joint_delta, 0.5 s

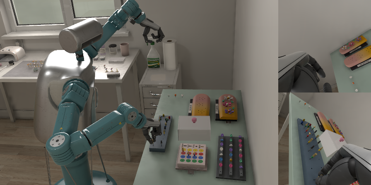R joints -29 73 52 132 84 -62 0, 436 -366 53, 5 2 -100, 89 46 6, 0, tips 15 36 125, 17 51 126, 6 43 70. L joints 142 25 -78 95 89 -101 70, 521 83 337, 0 0 -100, -100 -1 0, 8, tips 18 -31 106, 18 -63 108, 6 -43 74. Torso joints 150. Base. Camera 342 -1530 879, 4 89 -45, 99 -9 -9

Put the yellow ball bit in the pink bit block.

R535530540481552450509500t500506498i500500499m500500500 L500500500500500500500501i501500500m500500500 B500500500
